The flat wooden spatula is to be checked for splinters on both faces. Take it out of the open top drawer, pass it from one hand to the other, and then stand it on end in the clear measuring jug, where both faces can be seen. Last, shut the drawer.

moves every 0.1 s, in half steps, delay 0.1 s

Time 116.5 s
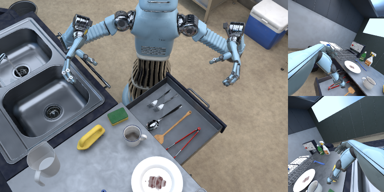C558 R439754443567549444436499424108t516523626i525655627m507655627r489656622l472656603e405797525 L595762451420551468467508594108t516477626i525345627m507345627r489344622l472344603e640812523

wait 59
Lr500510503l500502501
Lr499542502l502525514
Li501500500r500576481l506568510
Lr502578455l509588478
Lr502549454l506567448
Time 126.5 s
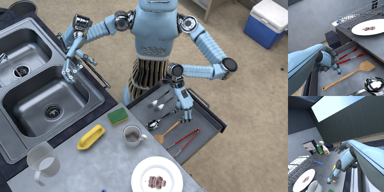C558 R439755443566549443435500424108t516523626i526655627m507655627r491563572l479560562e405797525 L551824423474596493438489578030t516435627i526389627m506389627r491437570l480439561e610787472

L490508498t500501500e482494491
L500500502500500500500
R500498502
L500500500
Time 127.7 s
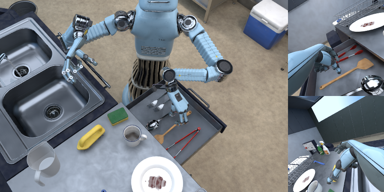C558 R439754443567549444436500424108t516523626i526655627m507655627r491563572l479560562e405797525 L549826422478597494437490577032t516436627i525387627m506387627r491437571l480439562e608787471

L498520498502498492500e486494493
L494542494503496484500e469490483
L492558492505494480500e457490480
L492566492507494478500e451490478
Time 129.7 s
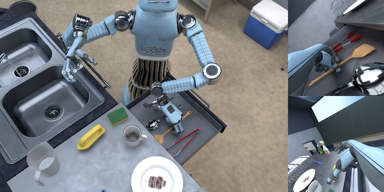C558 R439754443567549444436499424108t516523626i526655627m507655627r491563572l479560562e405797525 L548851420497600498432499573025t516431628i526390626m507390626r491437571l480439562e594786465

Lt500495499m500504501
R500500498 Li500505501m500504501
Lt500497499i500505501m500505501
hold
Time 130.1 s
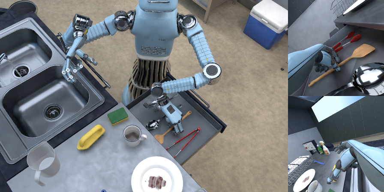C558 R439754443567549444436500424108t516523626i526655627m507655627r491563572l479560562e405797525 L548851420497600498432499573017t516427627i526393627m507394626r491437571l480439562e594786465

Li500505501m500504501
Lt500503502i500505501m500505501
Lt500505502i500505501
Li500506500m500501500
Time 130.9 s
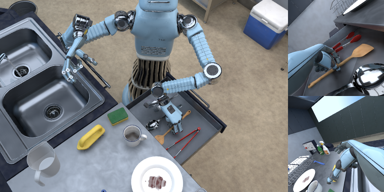C558 R439754443567549444436499424108t516523626i526655627m507655627r491563572l479560562e405797525 L548850420496600498432498573008t516426628i526402628m507400628r491437571l480439562e595786465

Lt501490497i498508497m499508497l501500496
Lr500500496l501500496
Lt502488494i498512497m500512497r500500496l501500497
Lr500500496l501500497
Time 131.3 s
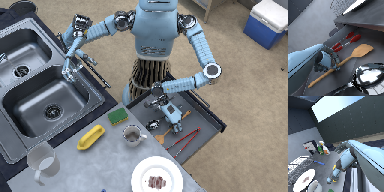C558 R439754443567549443435499424108t516523626i526655627m507655627r491563572l479560562e405797525 L548851420495600498432498573005t516424627i525402627m506402627r491438567l479439558e595786465

Lr500500496l501500497
Li498510498m498509498r500500496l500500497
hold
Lt501487495i498509498r499500497l500500497
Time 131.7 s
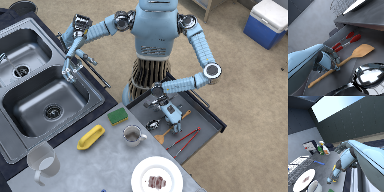C558 R439754443567549443436499424108t516523626i526655627m507655627r491563572l479560562e405797525 L548851420496600498432498573004t516425626i526405627m507404627r491439563l479439554e595786465

L500514504
L500508504r499499498l500499497
L500506504
L500504504
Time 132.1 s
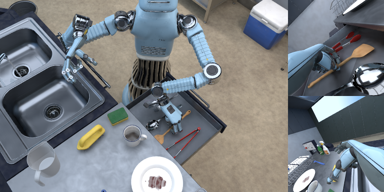C558 R439754443567549444436500424108t516523626i526655627m507655627r491563572l479560562e405797525 L548851420496600499432498573004t516426626i526405627m506404627r490438560l478438551e595786465

L500502504r500498499
hold
L500500502
R500500502 Lr499498499
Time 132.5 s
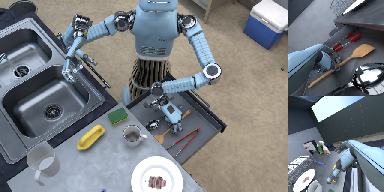C558 R439754443567549444436500424108t516523626i526655627m507655627r491563572l479560562e405797525 L548851420496600499432498573004t516426626i526405627m506405627r491437559l478438551e595786465

L500500502
L500498502
hold
L500498502
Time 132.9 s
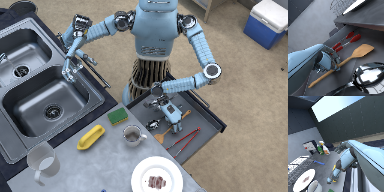C558 R439754443567549444436499424108t516523626i526655627m507655627r491563572l479560562e405797525 L548850420496600499432498573004t515426626i526405627m506405627r490436558l478438551e595786465

L500496500
L500494500
L502490500
L502482502
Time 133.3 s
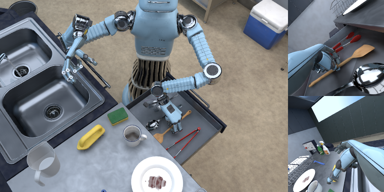C558 R439754443567549444436500424108t516523626i526655627m507655627r491563572l479560562e405797525 L548849420496600499432498573004t515426626i526405628m506404628r490436558l478438551e595785465

L502470502e502470498
L506456506e500442496
L510442510e506426500
L512432510e506420504
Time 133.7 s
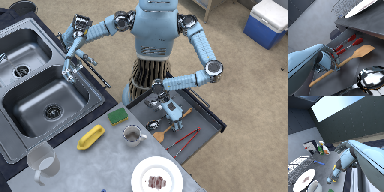C558 R439754443567549444436500424108t516523626i526655627m507655627r491563572l479560562e405797526 L549841421496600499432498574004t515425626i526405628m506404628r490435558l478438551e596774465

L510432508m500509496e506420508
L504440504e500432508
L502456502e494452506
L500480502e494478502
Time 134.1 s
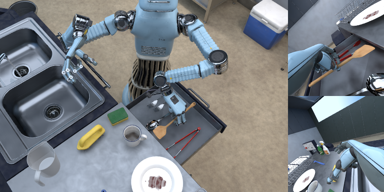C558 R439754443567549444436500424108t516523626i526655627m507655627r491563572l479560562e405798526 L551828423496600499432498574004t515425626i526405628m507404628r490435558l478438551e597759466

L500494500
hold
hold
hold
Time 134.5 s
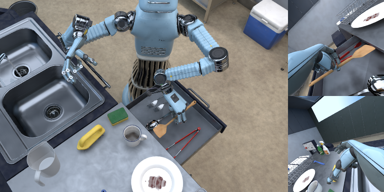C558 R439754443567549444436500424108t516523626i526655627m507655627r491563572l479560562e405797525 L551826423496600499432498573004t515425626i526405628m507404628r490435558l478438551e597759467

hold
hold
hold
hold
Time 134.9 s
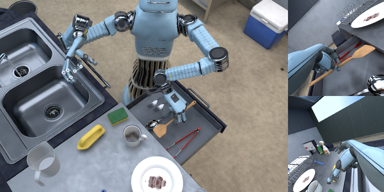C558 R439754443567549444436500424108t516523626i526655627m507655627r491563572l479560562e405797525 L551826423496600499432498573004t515425626i526405628m507404628r490435558l478438551e597759466

hold
hold
hold
R518490487506500498500t500502500i500498500m500498500 L500488502496500506500
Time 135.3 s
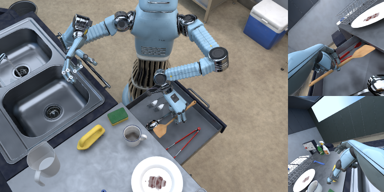C558 R439754443567549444436500424108t516523626i526655627m507655627r491563572l479560562e405798525 L551826423496600499432498574004t515425626i526405628m507404628r490435558l478438551e597759466

R537482471514500495500t500508502i500488500m500488500 L500474504491498514500
R553476462522500493500t500510502i500488500 L502462506487498521500
R558476456526502491500t500511500i500488500m500488500e516404439 L502456506485498525500
R558482454528502491500t500511500i500488500m500488500e527416431 L496454506483498527500
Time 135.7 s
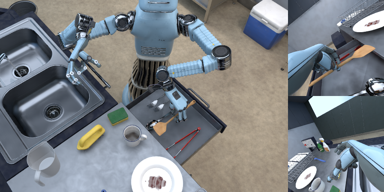C558 R448751437569553450436512424097t516531628i526644627m507644627r491563572l479560562e406780516 L550820423484598491432496573004t515425626i526405628m507404628r490435558l478438551e603756470

R558492454530502491500t500510499i500488500m500488500e530422441 L488458504483498529500t503487496
R554504458530502489500i500488500m500488500e528430455 L478460503483496529500
R551514462528504487500i500495500m500495500e530444459 L466460501483496529500
R547526462528504487500t500505499i500495500m500495500e532466457 L452464500483498529500
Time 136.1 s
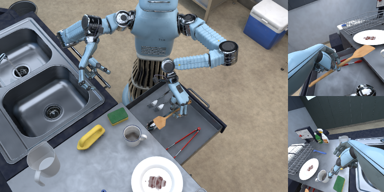C558 R461751427572558462436534431073t516541628i526630627m506630627r491563572l479560562e413764504 L545810423464591477431491572004t516426627i526406628m507405627r490435558l478438551e608754473

R547534464528504487500t500509500i500496500m500496500e532476459 L440466498481498527500
R547542466525504485500t500502500i500498500m500498500e532484461 L426466497483496525500
R547548466525506485500t500507501i500495500m500495500r500500497l501500498e532498461 L418466495485498523500
R547548464523506483500t500505500i500499500m500499500r500500499l501500500 L420464495485498519500
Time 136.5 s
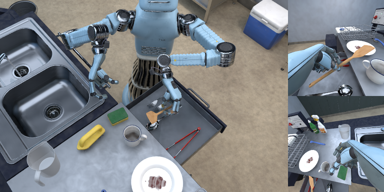C558 R472759420577557472439554443062t516547628i526626627m506626627r491563572l479560562e421761495 L530802422448578464432488572004t516426627i526406628m507405627r490435558l478438551e599754468

R549542464519506483500t500505500i500497500m500497500r500500499 L428464497489498514500
R543530470514504487500t500509500i499495500m500495499r499500497l500500498 L444470498492498510500
R531518479508504492500t500501500i500501500m500501500r499501500l500500501 L462474497494498506500
R518506491 L482484501
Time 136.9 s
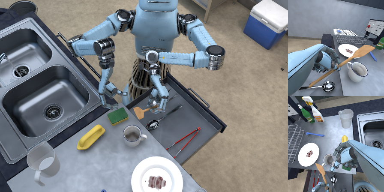C558 R482767413582553477443568454050t516555628i525621627m506621627r491562570l479561560e429763487 L515794420442569458432487572004t516426627i526406628m507405627r490435558l478438551e587754465

Rr500501502l501500502
R500500500500500500500l501500501
R498500500 L500500500
hold
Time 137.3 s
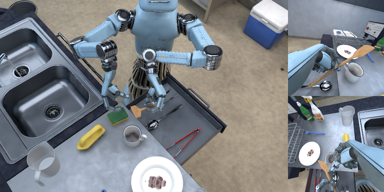C558 R483768412582552476443569455055t516553628i526625627m506625627r491563572l479561562e429763487 L514793420442569457432487572004t516426627i526406628m507405627r490435558l478438551e587753465

hold
hold
R500498502
hold
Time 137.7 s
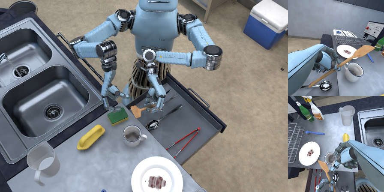C558 R483768412582552476443569455056t516553628i526625627m506625627r491563572l479561562e429763487 L514793420442569457432487572004t516426627i526406628m507405627r490435558l478438551e587754465

hold
hold
hold
hold
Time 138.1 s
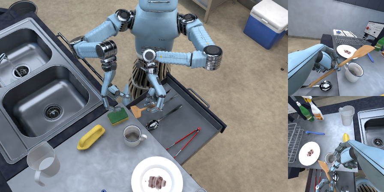C558 R483768412582552476443569455056t516553628i526625627m506625627r491563572l479561562e429763487 L514793420442569457432487572004t516426627i526406628m507405627r490435558l478438551e587754465

hold
hold
hold
hold
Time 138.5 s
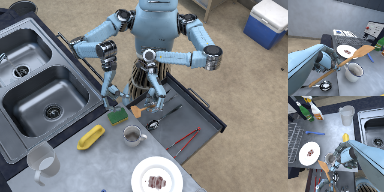C558 R483768412582552476443569455056t516553628i526625627m506625627r491563572l479561562e429763487 L514793420442569457432487572004t516426627i526406628m507405627r490435558l478438551e587754465

hold
hold
hold
R508498500504506502500t500504499i500495500m500495500
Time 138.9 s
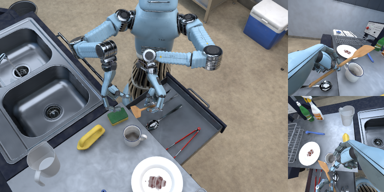C558 R483768412582552476443569455056t516553628i526625627m506625627r491563572l479561562e429763487 L514793420442569457432487572004t516426627i526406628m507405627r490435558l478438551e587754465

R514498499508512506500e522476487
R522500499510516512500t500504500i500495500m500495500e530460487 Le500492500
R524500499513520514500t500505500i500495500m500495500e537454483
R528502497515522513500t500505499i500495500m500495500e547456482
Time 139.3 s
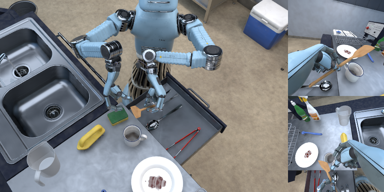C558 R486768412576558472435568465046t516558628i526619627m506620627r491563572l479561562e436755484 L514793420442569457432487572004t516426627i526406628m507405627r490435558l478438551e587753465

R532508493515520513500t500504499i500495500m500495500e553460480
R536516487508514510500t500504499i500495500m500495500e549470480
R535526481504510506500t500505499i500495500m500495500e537482487
R531526479t500505499i500495500m500495500e530488489
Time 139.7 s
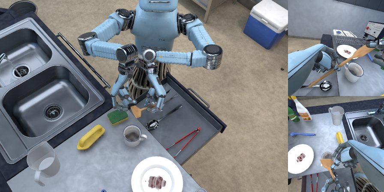C558 R493772409567567468426564481033t517564627i526613627m506614627r491563572l479561562e446748480 L514793420442569457432487572004t516426627i526406628m507405627r490435558l478438551e587753465

R525520483t499505502i500495500m500495500e522494491
R514512491500500500500t500505500i500495500m500495500e510502496
Rt500505500i500495500m500495500
Rt500504498i500495500m500495500
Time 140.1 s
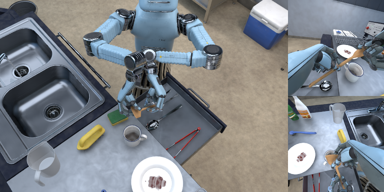C558 R498776406566568468425564482020t516571628i526607627m506608627r491563572l479561562e449748478 L514793420442569457432487572004t516426627i526406628m507405627r490435558l478438551e587753465

Rt500503499i500495500m500495500
Ri500495500m500495500
Ri500495500m500495500
Ri500495500m500495500
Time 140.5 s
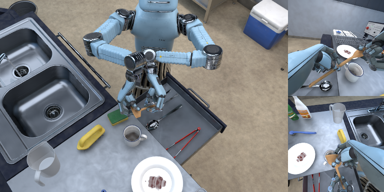C558 R497776406566568468425564482009t517576627i526601627m506601627r491563572l479561562e449748479 L514793420442569457432487572004t516426627i526406628m507405627r490435558l478438551e587753465

Rt500504500i500495500m500495500
R500498500i500495500m500495500
Ri500496500m500496500
Rt500498500m500496500
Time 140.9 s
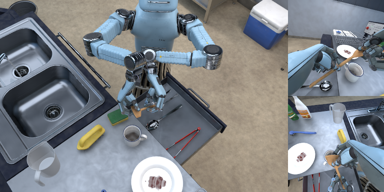C558 R497775406566568468425564482001t516578627i526595628m506595627r491563572l479561562e449748478 L514793420442569457432487572004t516426627i526406628m507405627r490435558l478438551e587753465

Rt500501498i499493499m500494499r500500498l501500499
Rt500506497i498491498m500493498r500499496l501500497 Lt501487495i498509497
Rt501511495i498491497m500493497l501500496
Rr500500496
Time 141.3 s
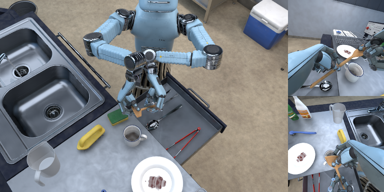C558 R497775406566568468425564482000t516576626i526591627m507592627r491562570l480561560e449748478 L514793420442569457432487572004t516426627i526406627m507405627r490435558l478438551e587753465

Rt501511496i498493498m499493497r500500496l501500497
Rr500500496l501500497
Rm499493498r499500496l500500497
Rt502511496r499500496l500500497
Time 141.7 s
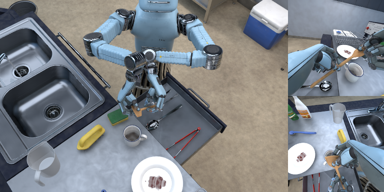C558 R497775406566568468425564482000t516576626i526590627m507592627r491562566l480561556e449748478 L514793420442569457432487572004t516426627i527406627m507405627r490435558l478438551e587753465

hold
Rt502512496r500500496l500501497
hold
hold
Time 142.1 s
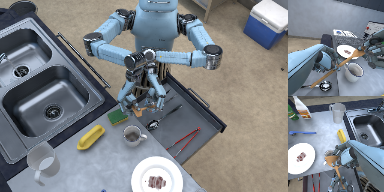C558 R497775406566568468425564482000t516576627i526590627m507592627r491561562l479562553e449748478 L514793420442569457432487572004t516426627i527406627m507405627r490435558l478438551e587753465

Rr499501498l500501498
hold
hold
Rr500502499
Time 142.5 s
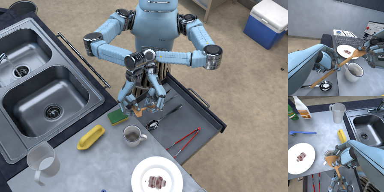C558 R497775406566568468425564482000t516576627i526590627m507592627r490562559l478563551e449748478 L514793420442569457432487572004t516426627i527406627m507405627r490435558l478438551e587753465

hold
hold
Rt502512495r499502499
hold
